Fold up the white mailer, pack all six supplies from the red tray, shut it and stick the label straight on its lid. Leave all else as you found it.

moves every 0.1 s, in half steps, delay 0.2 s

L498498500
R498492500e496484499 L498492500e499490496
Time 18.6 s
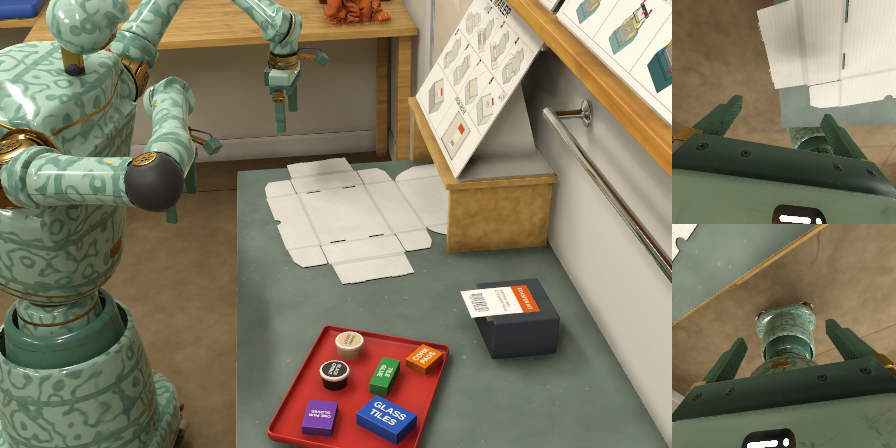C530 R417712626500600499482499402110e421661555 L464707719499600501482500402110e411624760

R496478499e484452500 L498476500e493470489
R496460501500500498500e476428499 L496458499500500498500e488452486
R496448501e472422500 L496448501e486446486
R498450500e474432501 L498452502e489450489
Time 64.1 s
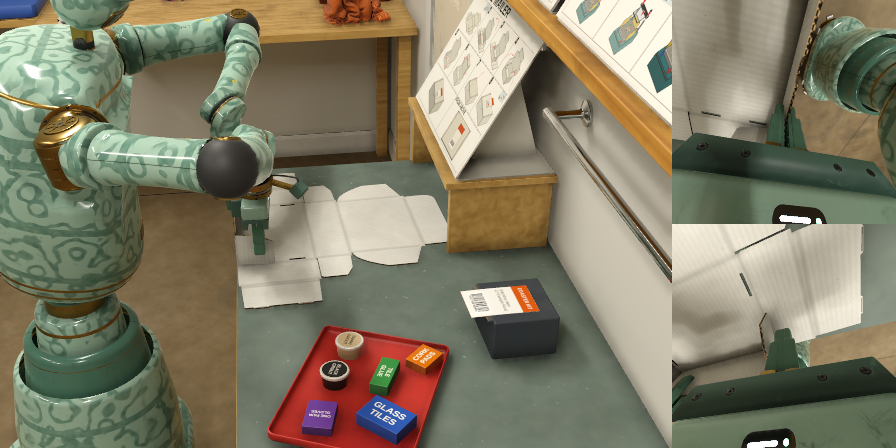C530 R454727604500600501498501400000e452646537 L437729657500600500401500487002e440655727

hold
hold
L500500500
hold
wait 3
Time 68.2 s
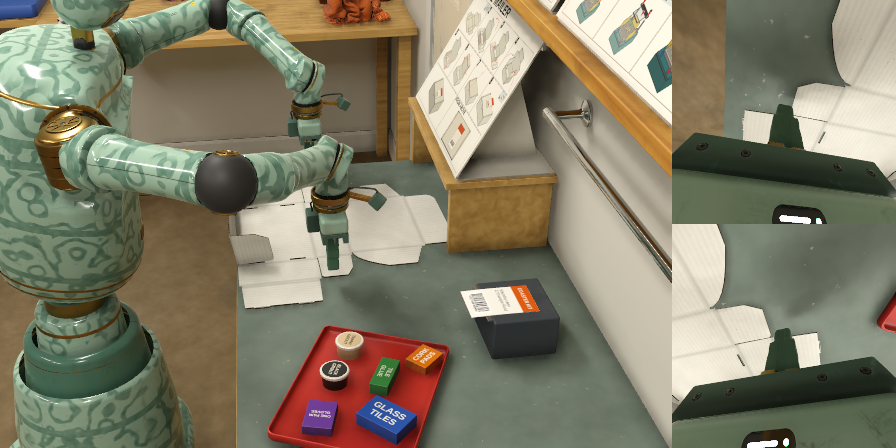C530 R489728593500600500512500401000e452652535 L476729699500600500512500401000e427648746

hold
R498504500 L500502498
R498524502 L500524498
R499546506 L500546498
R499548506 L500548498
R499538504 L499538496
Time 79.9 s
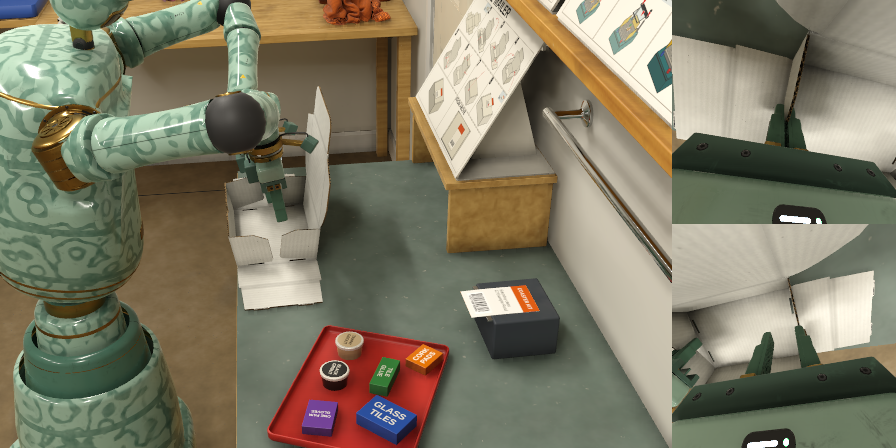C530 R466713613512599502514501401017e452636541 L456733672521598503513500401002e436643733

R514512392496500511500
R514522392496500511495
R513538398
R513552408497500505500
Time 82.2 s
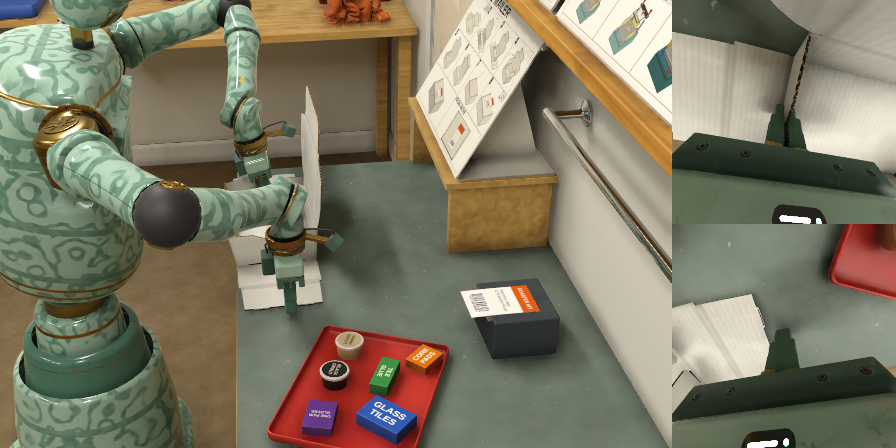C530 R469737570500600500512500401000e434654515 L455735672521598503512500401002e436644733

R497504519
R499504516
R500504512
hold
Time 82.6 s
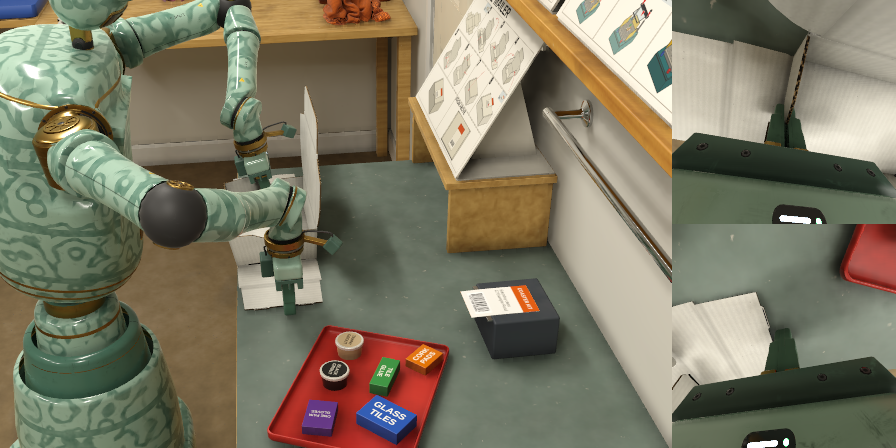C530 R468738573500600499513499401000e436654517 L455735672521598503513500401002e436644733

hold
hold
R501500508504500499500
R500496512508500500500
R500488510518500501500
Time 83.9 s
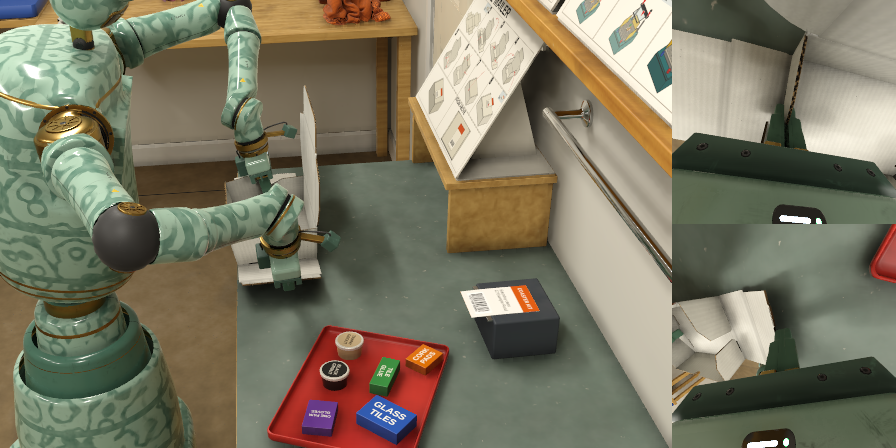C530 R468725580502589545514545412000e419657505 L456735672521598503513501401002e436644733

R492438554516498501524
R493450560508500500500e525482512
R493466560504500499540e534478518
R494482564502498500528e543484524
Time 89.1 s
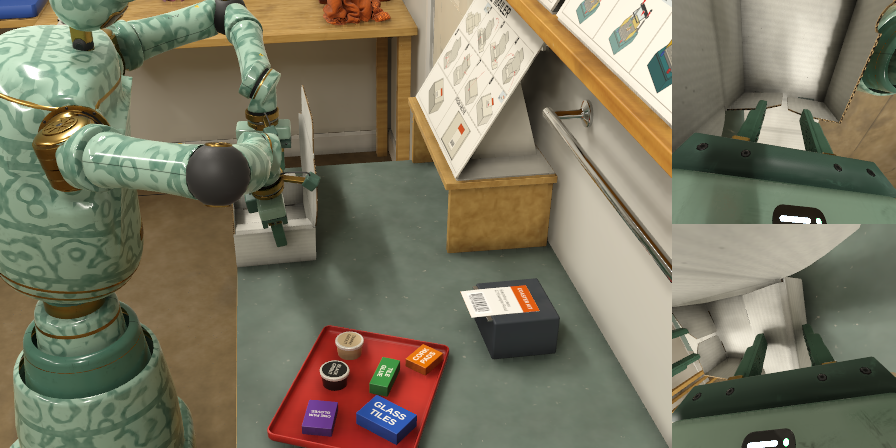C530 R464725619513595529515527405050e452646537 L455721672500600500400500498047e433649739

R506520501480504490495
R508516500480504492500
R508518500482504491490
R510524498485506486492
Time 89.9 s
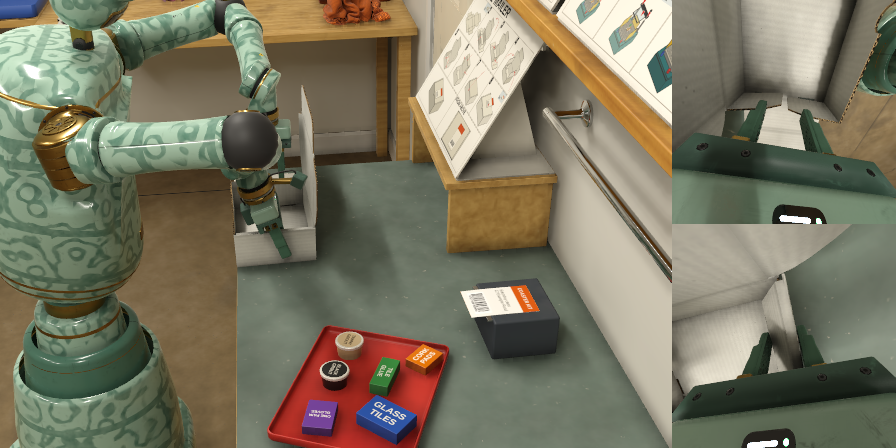C530 R467733616535594504512500401025e459644555 L455721672501600499400501498047e433649739

R504498491499502496489
R503500495
R504500497498500500500
R505498495499500492500
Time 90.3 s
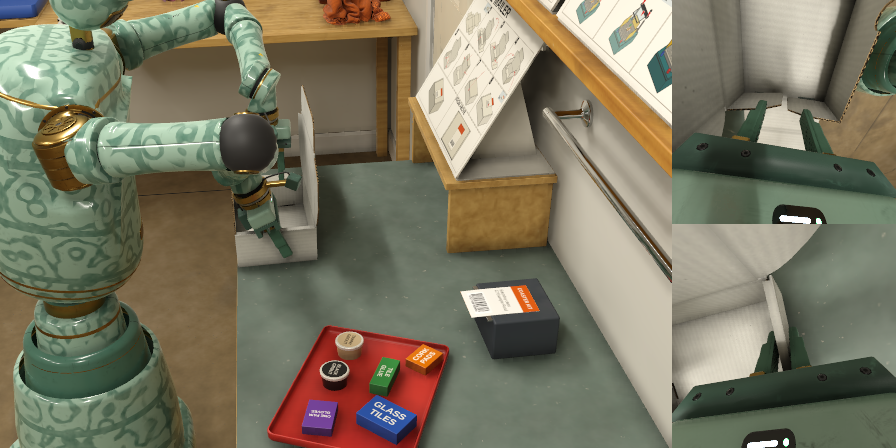C530 R467732615539592505511501401015e459644553 L454721672501600499400501498047e433649739

R507494493500500478497e502522491
R509496494501500475500e502538489
R507508495501502486500e501538494 L496522503
R505512495499502496493e499526496
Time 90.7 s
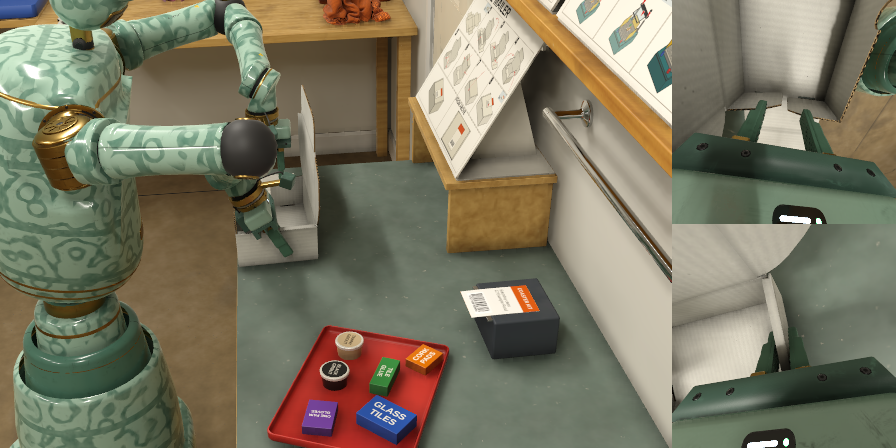C530 R468732615549587507512501401014e459649552 L454721672501600499400501498047e433649739

R503512495
R502516498
R504522497e499526494
R504528497e498538490
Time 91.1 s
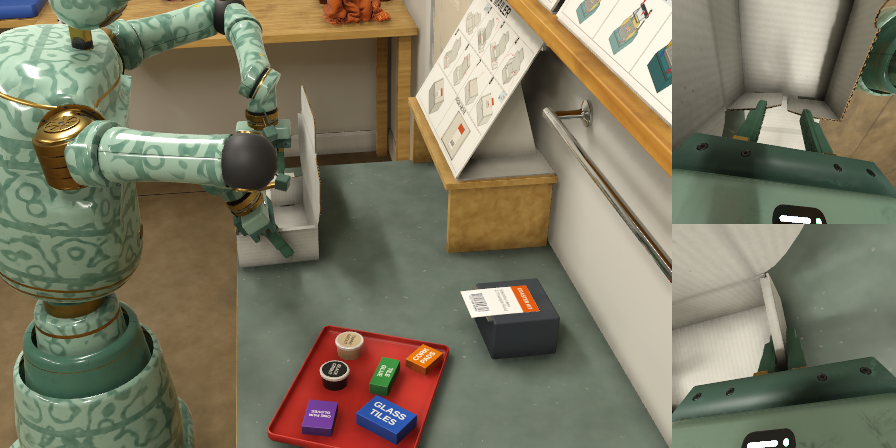C530 R468732614552585506512500401009e459651551 L454721672501600499400501498047e433649739

R503532495e498540488
R503530495500502502503e497536493
R503526495502502502497e497524494
Re497520496
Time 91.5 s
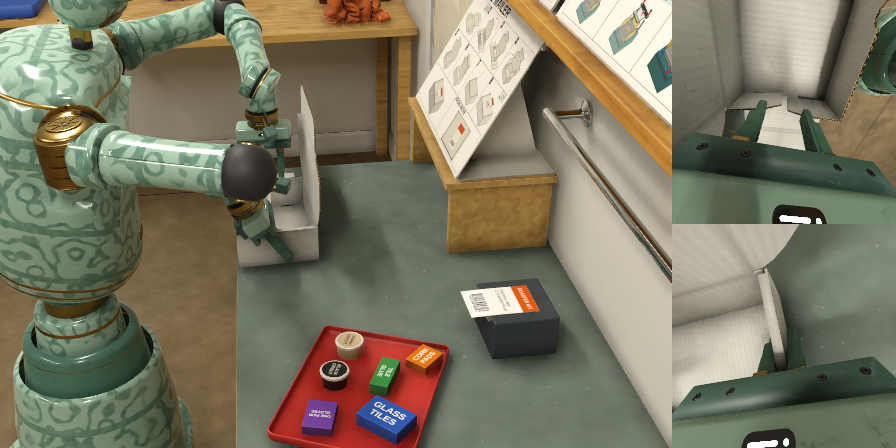C530 R468735614551586506513499401011e459656550 L454721672501600499400501498047e433649739

R505522495
R505520495500502498503
hold
hold
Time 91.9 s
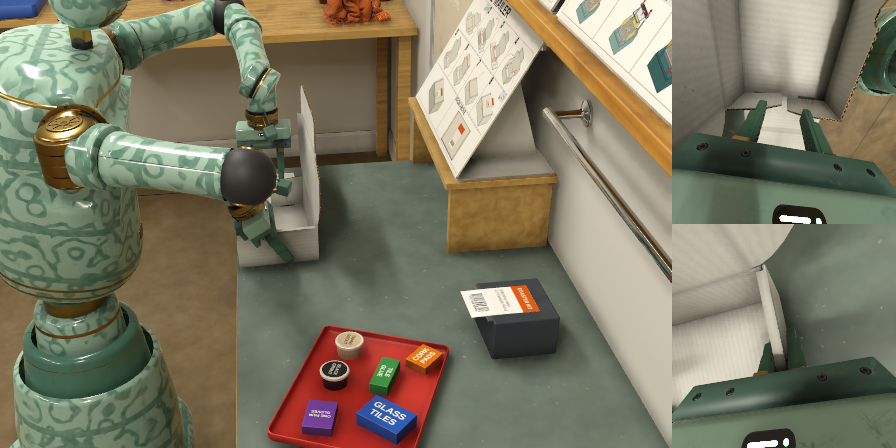C530 R468735614550586506512500401012e459657549 L454721672501600499400501498047e433649739

hold
hold
hold
L496496503
L497470505501496504495
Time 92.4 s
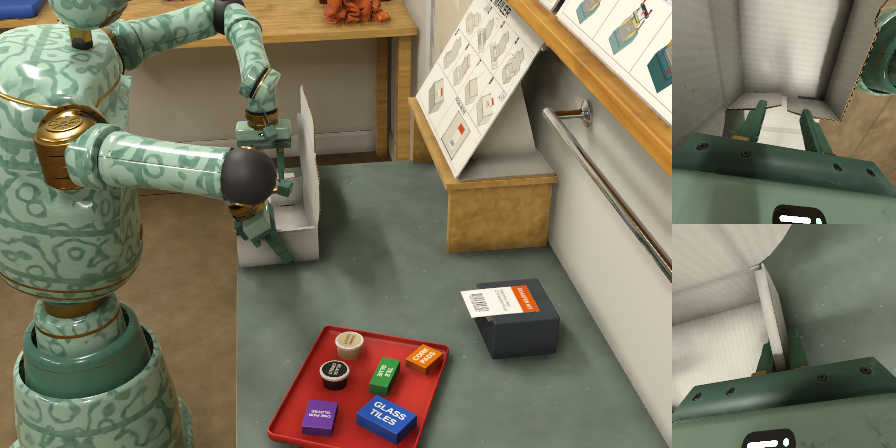C530 R468735614549587506512500401012e459657549 L454721672501600499400501498047e433649739

L499458516500474502500
L501462528500448500484
L503482538500434500500
L501498540500428502476
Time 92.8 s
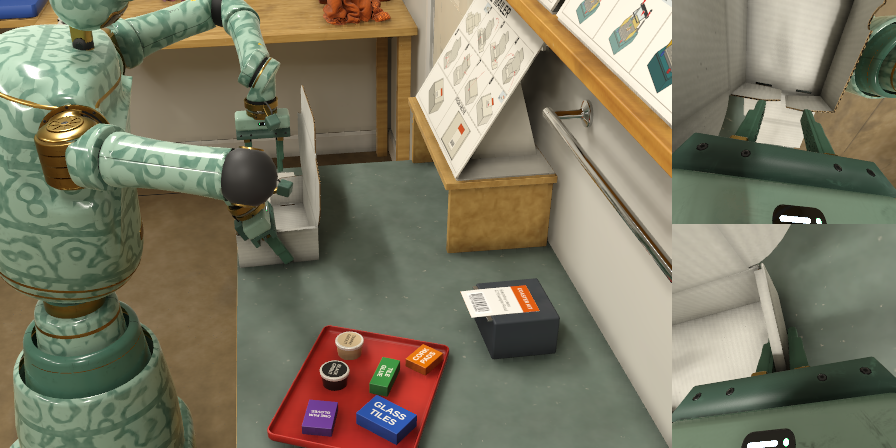C530 R468735614549587506512500401012e459657549 L454714676500600499402500478050e430643742

L501504540500426502500
L502504542500428500483
L502504542500428500500
L502504542500428502492
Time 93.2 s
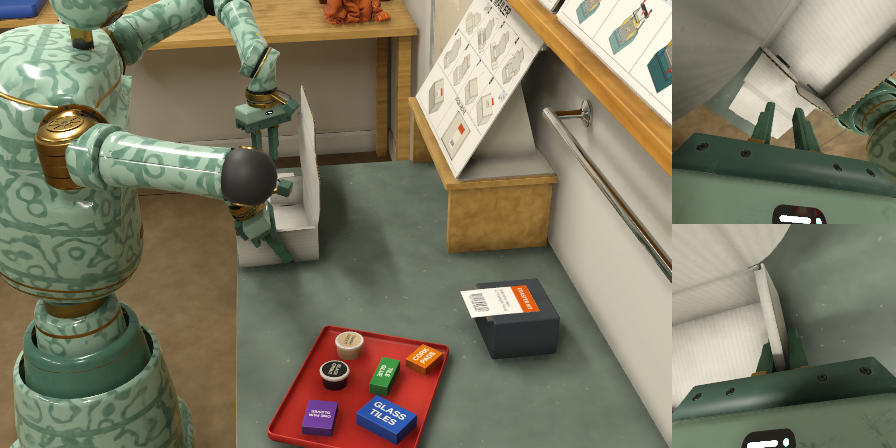C530 R468735614549587506512500401012e459657549 L454714685500600499428499430018e424639748

L504504542500426502500
L504506542500426500490
L501510547500428500500
L500516555500432500500
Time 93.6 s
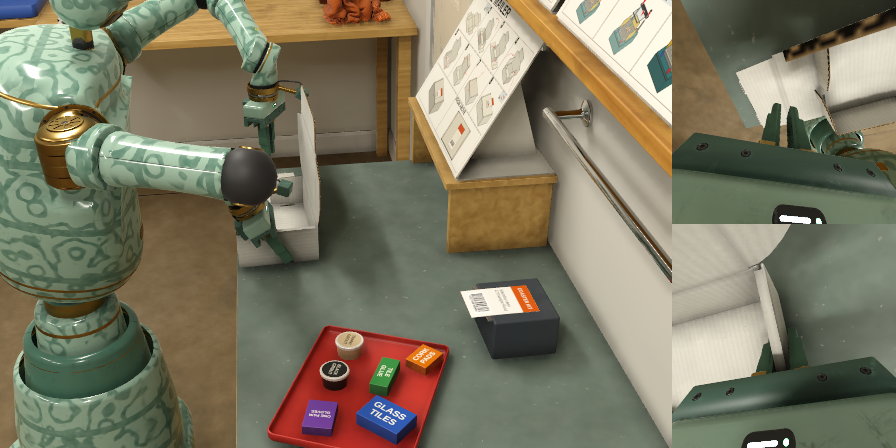C530 R468735614549587506512500401012e459657549 L454715694500600499476499403000e418637753

L496536568500452500500
L494554576502474500500
L495554568502490502500
L495542550
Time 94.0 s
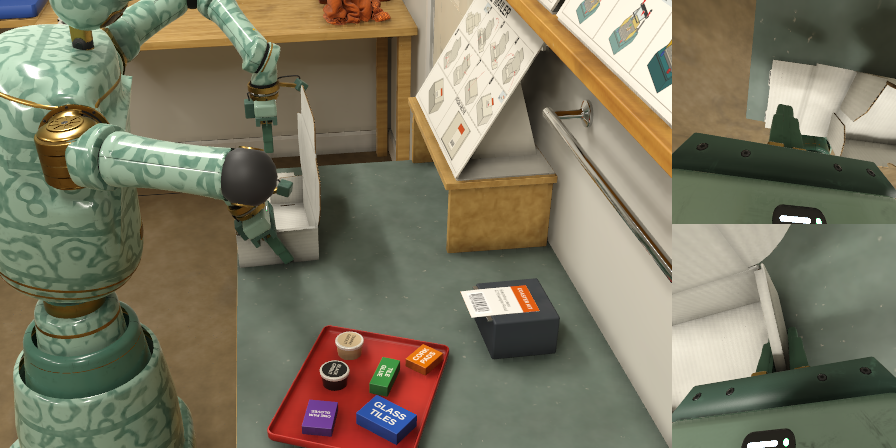C530 R468735614549587506512500401012e459657549 L453723708500600500513500401000e409641760

L497524527
hold
L502502500
L502500498500500500500
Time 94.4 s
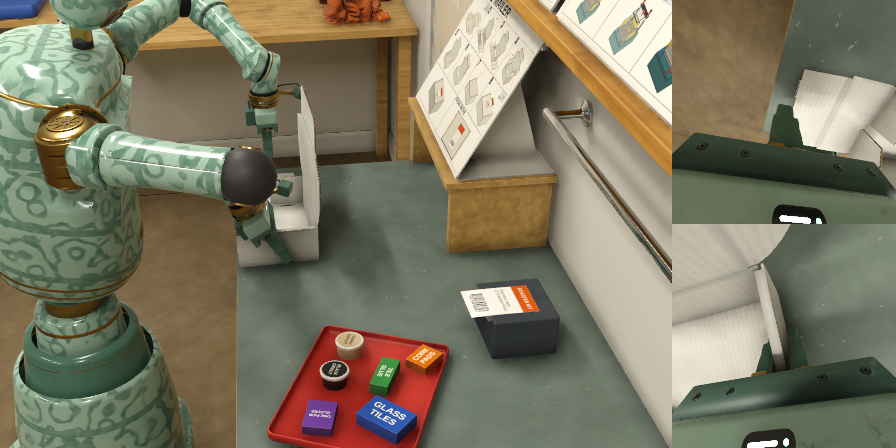C530 R468735614549587506512500401012e459657549 L452728715500600500514500401000e405645763

L502504500
L502526502
L503546504
L504548501e506536501
L504540497e508534499
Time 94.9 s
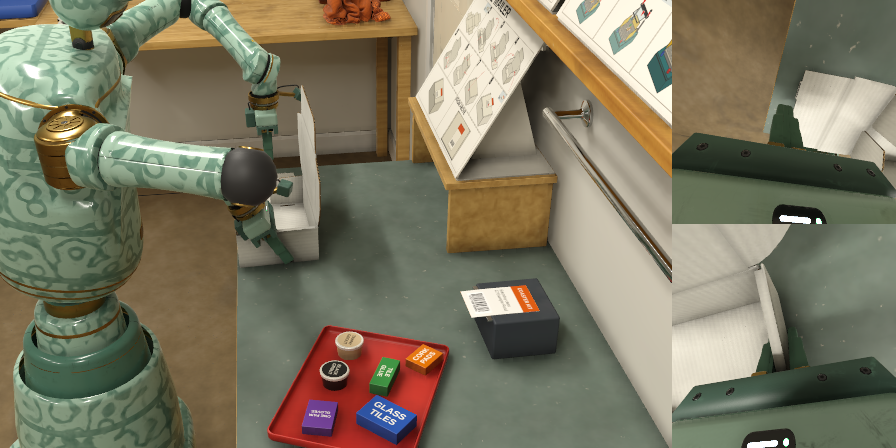C530 R468735614549587506512500401012e459657549 L452732716500600500514500401000e407648763

L503524493
L504508487
L505504481
L505504483
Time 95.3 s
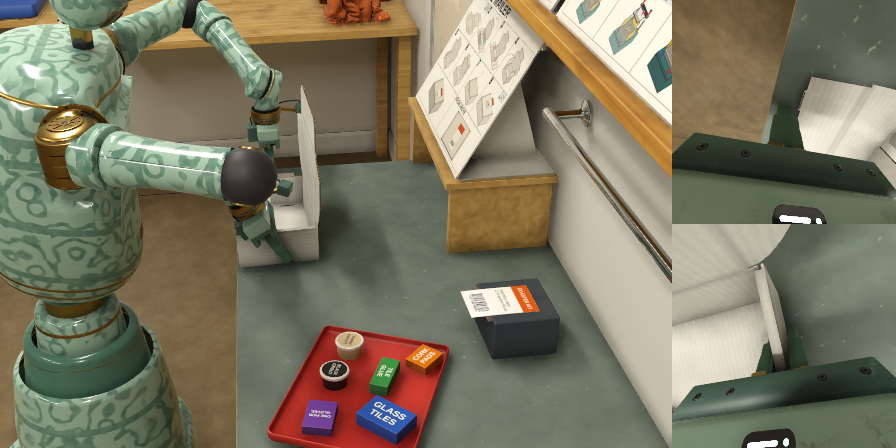C530 R468735614549587506512500401012e459657549 L452738716500600500514500401000e408652763

hold
L503504493
hold
hold
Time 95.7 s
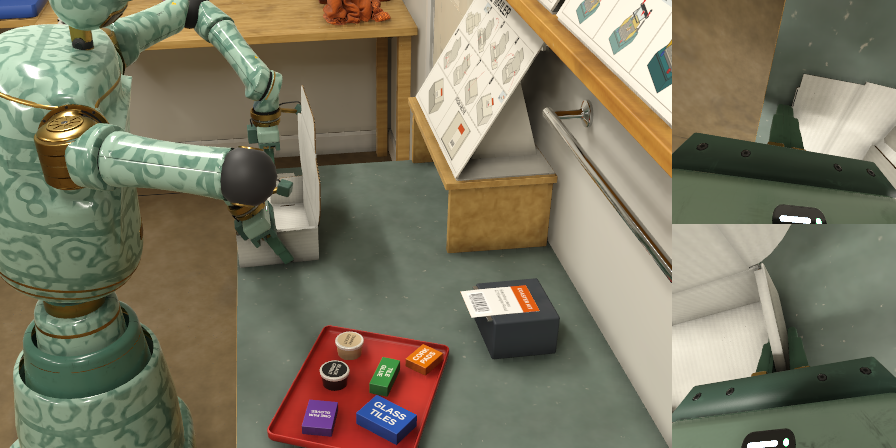C530 R468735614549587506512500401012e459657549 L452738713500600501514501401000e410652762

L503502493498500498500
L502496491493500497500
L502488491481500495500
R507518497501500494500 L502480489470500493500
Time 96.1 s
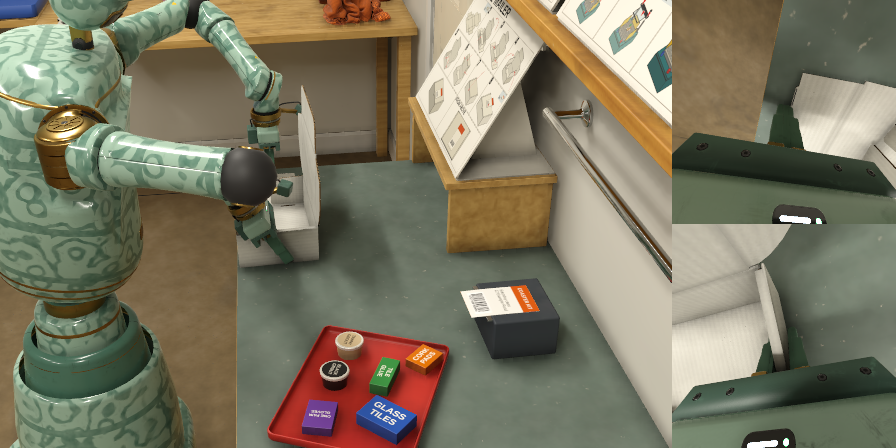C530 R468735614549587506512500401012e459657549 L452738713500600500513500401000e409652762

L504474487466500490500
L503468483463502487500
L504462479463502487500
L505458473463504489500
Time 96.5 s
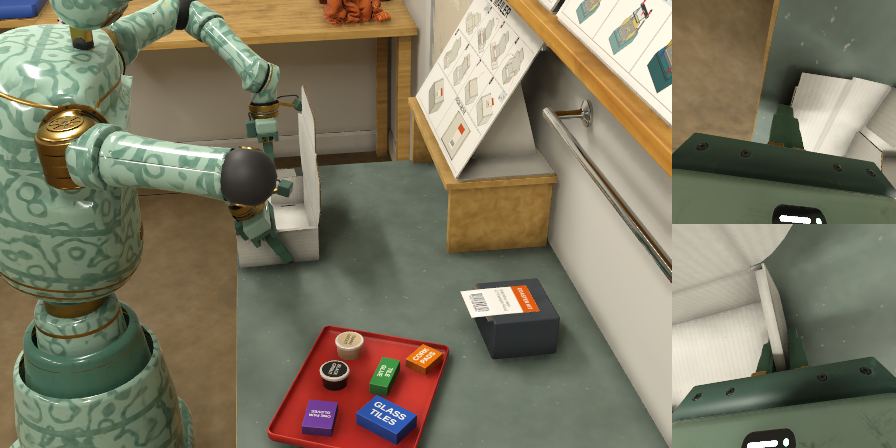C530 R468735614549587506512500401012e459657549 L453734712506598479513479403000e397655768

L506448464463504489500
L506440458463504489510
L507436450472504491507
L509438441482502493522
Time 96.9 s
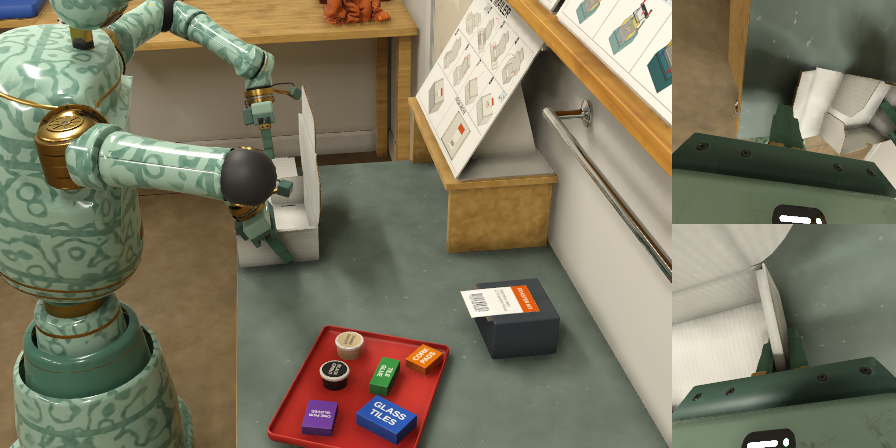C530 R468735614549587506512500401012e459657549 L453724706514588454508453412000e388656771

L510448437
L511464439496500501537e540478486
L512482435
L511496431498502500521
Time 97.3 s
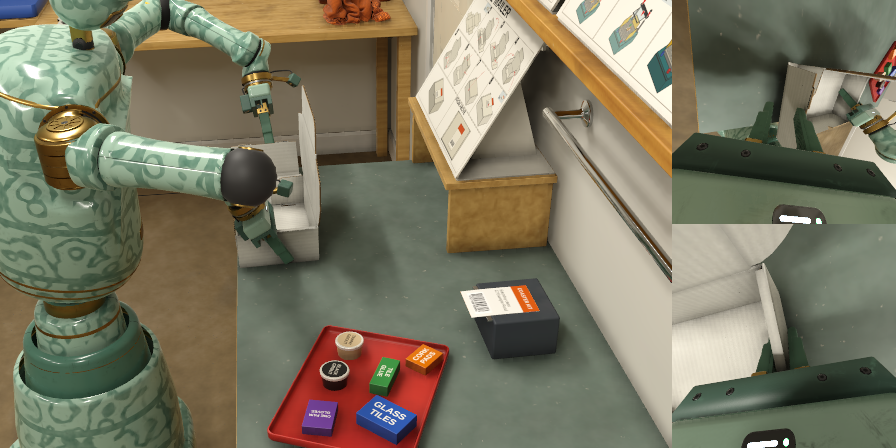C530 R468735614549587506512500401012e459657549 L455712694517582445505443418045e393653770

L506510434498502498500
L501518441496500499497
L503526449496500499500
L506528456498500498485
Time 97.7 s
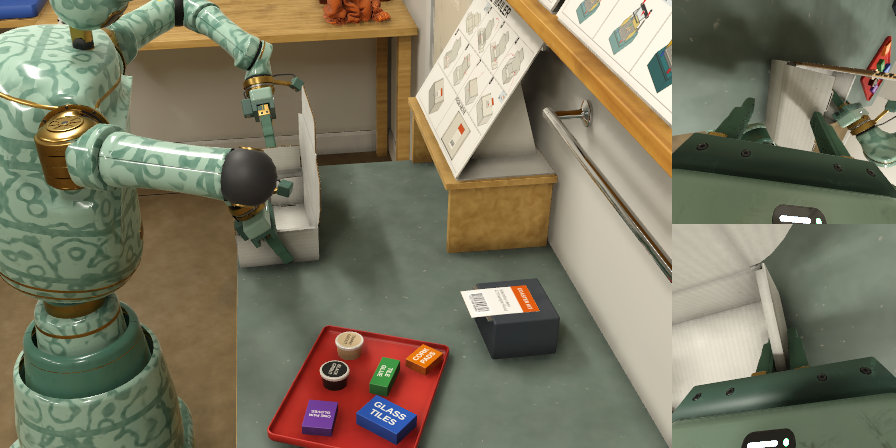C530 R468735614549587506512500401012e459657549 L457712680517581443505442419078e404652765

L507530464502500500500
L507532470509500502500
L505526483515498503500
L503518493521498502495
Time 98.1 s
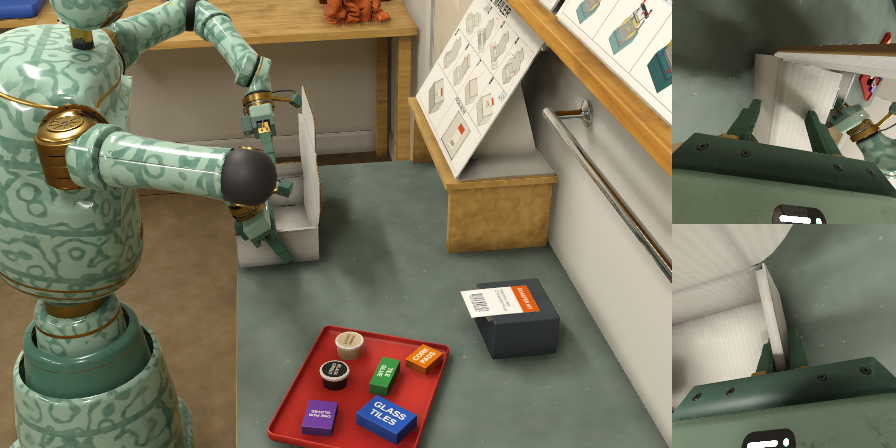C530 R468735614549587506512500401012e459657549 L458718671517581443505442419062e412653760

L504514497523498504500
L502516498523498504497
L502518500528496499500
L502522500535496493495e547464446
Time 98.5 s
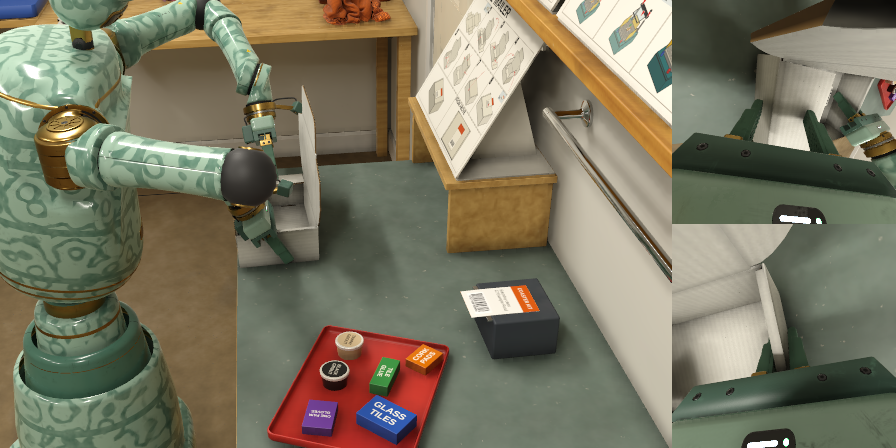C530 R468735614549587506512500401012e459657549 L458721670516588456508455411055e419650754

L502526500533496492500
L502528502529496492500
R506518497 L505526503525496493500
L507522503523496494496
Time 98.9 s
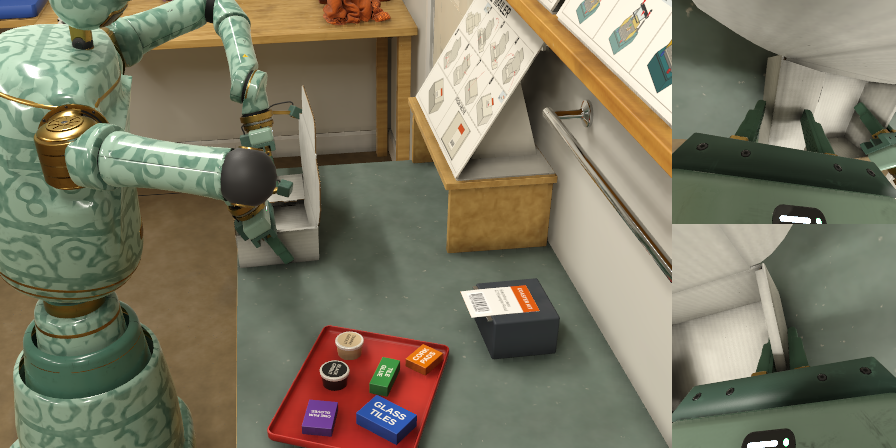C530 R468735614549587506512500401012e459657549 L458726670521595478509476403050e428644744

L509518502522494496500
L509520502520494496491
L509524506519496490500
L508524513518496486483
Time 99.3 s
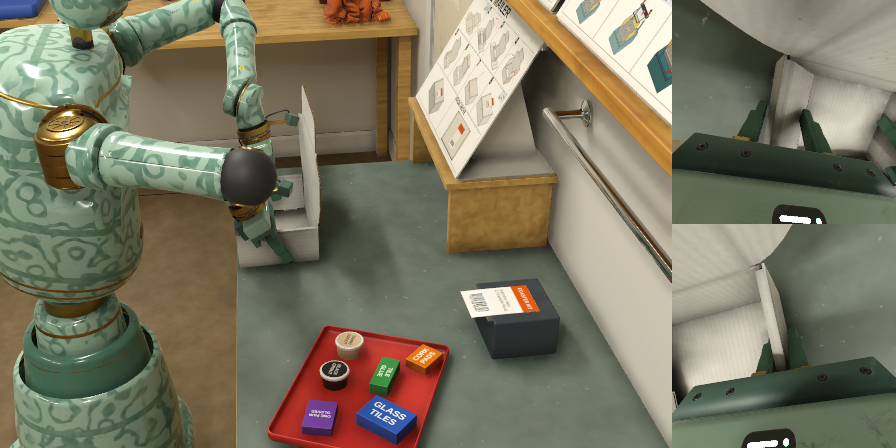C530 R468735614549587506512500401012e459657549 L459730670526596495512491401038e434642735

L506512519511498484500
L506504523507500484490
L506504523504500491490
L506504519505498495490
